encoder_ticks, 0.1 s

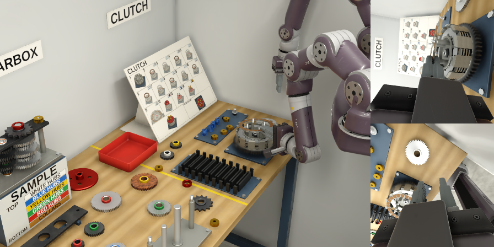R joints 22 25 30 112 -2 13 41, 352 -308 178, 0 0 -100, -88 -47 0, 30. L joints -44 70 44 90 2 -105 -89, 367 -98 109, 73 -66 -16, -12 11 -99, 3. Torso joints 907. Base. Camera 90 1446 1019, 30 -81 -50, -94 -35 0
2298,2331,2391,3317,2030,2200,2520,30,1549,2849,2549,3075,2067,849,1030,3,907,0,0,2048

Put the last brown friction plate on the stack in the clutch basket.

2297,2331,2391,3317,2030,2201,2521,30,1544,2883,2546,3041,2077,842,1040,0,907,0,0,2048
